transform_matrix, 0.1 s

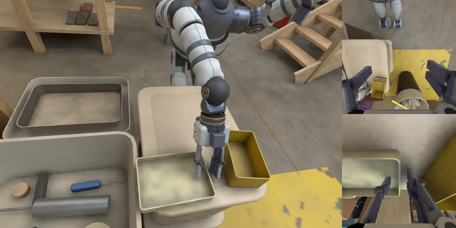R 693 -188 777, 47 0 -88, -2 100 0, 40. L 344 101 1066, 0 0 -100, 0 100 0, 120. Camera 890 -392 1251, -65 21 -73, 18 98 12
right matrix: -0.881 -0.016 0.472 0.693 -0.015 1.000 0.005 -0.188 -0.472 -0.003 -0.882 0.777; gripper: 0.040
left matrix: -1.000 0.000 0.001 0.344 0.000 1.000 -0.001 0.101 -0.001 -0.001 -1.000 1.066; gripper: 0.120

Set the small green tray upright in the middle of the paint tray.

right matrix: -0.881 -0.024 0.472 0.693 -0.023 1.000 0.009 -0.188 -0.472 -0.003 -0.882 0.777; gripper: 0.000
left matrix: -1.000 0.000 0.000 0.344 0.000 1.000 0.000 0.101 0.000 0.000 -1.000 1.066
